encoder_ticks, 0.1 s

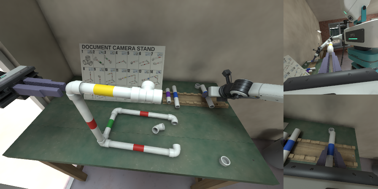R joints 93 74 -119 95 -131 36 63, 570 -500 52, 62 -16 -77, -26 -97 0, 26. L joints 83 63 -89 86 -3 85 -95, 409 163 342, -31 -95 0, -95 31 0, 12. Torso joints 386. Base. Head -10 44. Camera 151 -14 538, 71 -12 -69, -17 -98 0
3106,2890,690,3127,557,2459,2763,26,2991,2764,1040,3030,2020,3013,965,12,386,0,0,2048,1934,2548

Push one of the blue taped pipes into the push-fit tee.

3159,2938,706,3176,654,2493,2635,0,2992,2765,1040,3031,2019,3013,965,12,386,0,0,2048,1935,2548
